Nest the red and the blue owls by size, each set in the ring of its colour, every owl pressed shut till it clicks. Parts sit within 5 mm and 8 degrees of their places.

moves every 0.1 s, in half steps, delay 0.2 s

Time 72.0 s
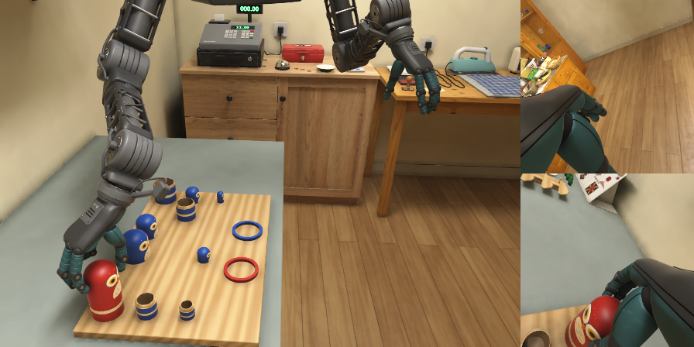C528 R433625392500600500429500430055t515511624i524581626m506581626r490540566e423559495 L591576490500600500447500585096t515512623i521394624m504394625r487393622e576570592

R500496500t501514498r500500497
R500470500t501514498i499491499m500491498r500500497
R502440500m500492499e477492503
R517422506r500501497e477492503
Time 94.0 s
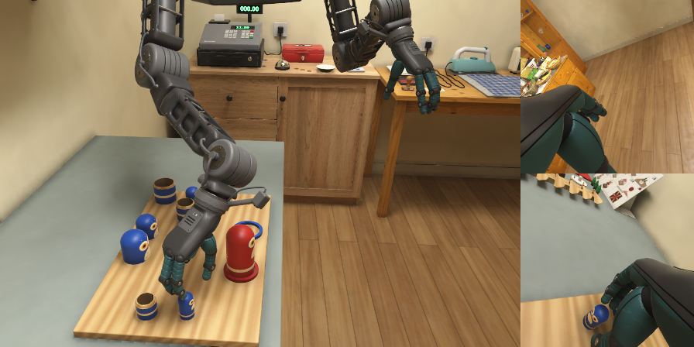C528 R473629392499600500429499430042t515519624i522576626m507576626r490540566e447558487 L591576490500600500447500585096t515512623i521394624m504394625r487393622e576570592

R495530497
R500518500
hold
R500502500
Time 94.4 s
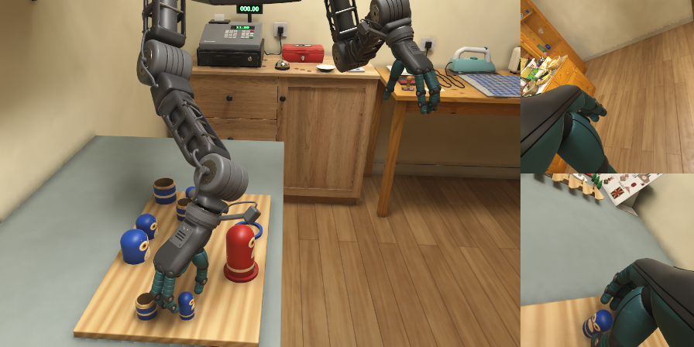C528 R470635390500600500429500430041t515519624i523575625m506575625r490540566e450556485 L591576490500600500447500585096t515512623i521394624m504394625r487393622e576570592

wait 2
Rt500505500i500495500m500495500
hold
Ri500495500m500495500
Rt500504500i500495500m500495500
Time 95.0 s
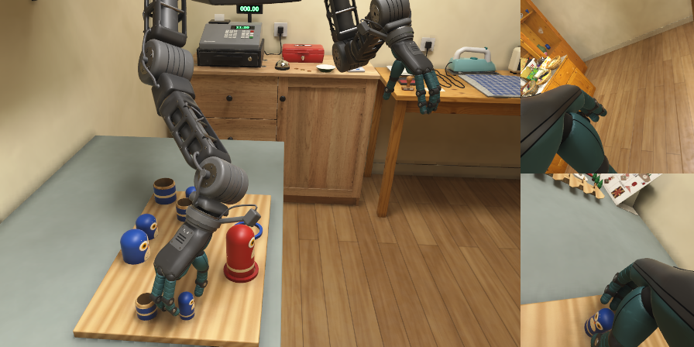C528 R470636389500600500429500430039t515520624i523574625m506574625r490540566e450556485 L591576490500600500447500585096t515512623i521394624m504394625r487393622e576570592

Rt500504500i500495500m500495500
Rt500504500i500495500m500495500
Rt500504500i500495500m500495500
Rt500499500i500495500m501500500
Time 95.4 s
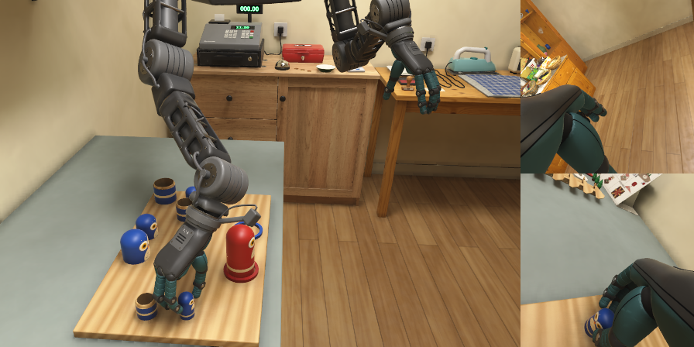C528 R470636389500600500429500430026t515526624i523567625m506567625r490540566e450556485 L591576490500600500447500585096t515512623i521394624m504394625r487393622e576570592

Ri500497500m500501500
Rt501507498i500499499m500497498
Rt501513497i499498499m500494498r500500497
Rt501509498i500499499m500496499
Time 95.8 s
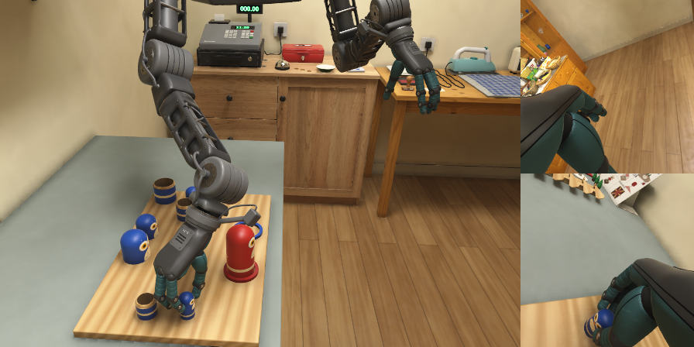C528 R470636389500600500429500430024t515525625i524562626m506565626r490540566e450556485 L591576490500600500447500585096t515512623i521394624m504394625r487393622e576570592

R498488500t500508499i499496499m500496499r500500497
R496464499t500509498m500495498r500500497
R482444500i499495499m500494498
R463438500t501510498r500500497
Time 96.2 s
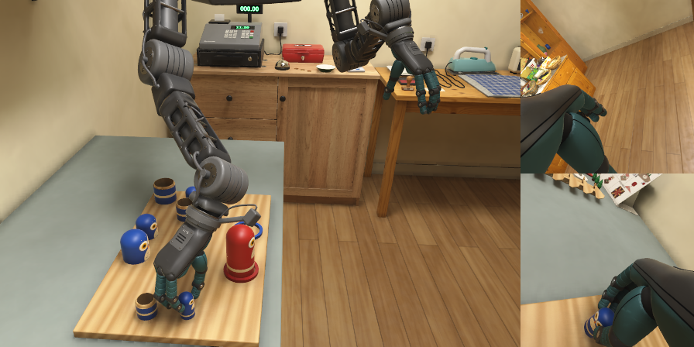C528 R470636390500600500429500430021t515528624i524564625m506565625r490540563e450556485 L591576490500600500447500585096t515512623i521394624m504394625r487393622e576570592

R440452503r500501497
R423474505t501511497i499495498m499494498
R425496505r500501498e442500513
R444510504r500501498
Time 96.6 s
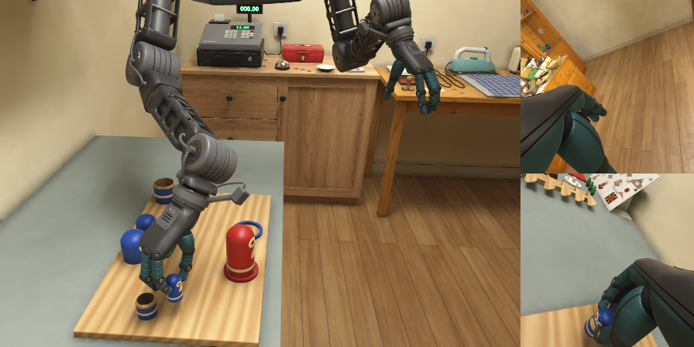C528 R463625390500600500429500430021t515528624i524563625m507564625r490540559e440558488 L591576490500600500447500585096t515512623i521394624m504394625r487393622e576570592

R469512501t501509498
Rr500501499
Ri500495499r500502499
Rm500495498
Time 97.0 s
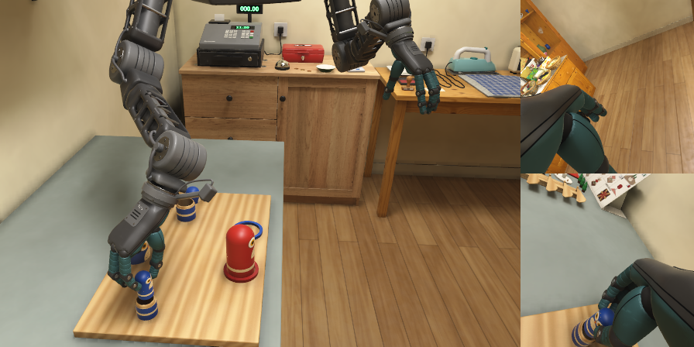C528 R452625390500600500429500430020t515528624i523563625m506564625r490542556e432558490 L590576490500600500447500585096t515512623i521394624m504394625r487393622e576570592

hold
hold
hold
hold
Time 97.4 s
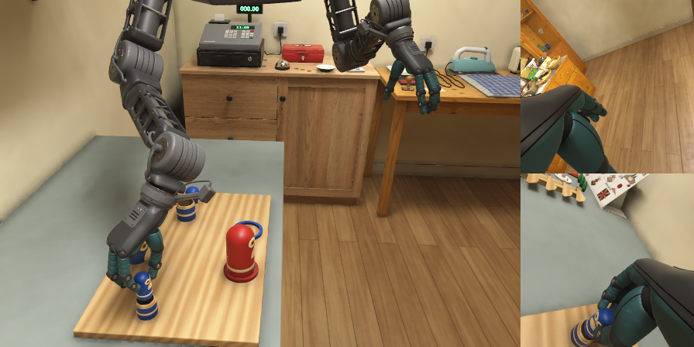C528 R451625390500600500429500430021t515528624i524563625m506564625r490544555e432558490 L591576490500600500447500585096t515512623i521394624m504394625r487393622e576570592

R500502500
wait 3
R502502500499500506500
R504508501500500510500
R506514501500500510500
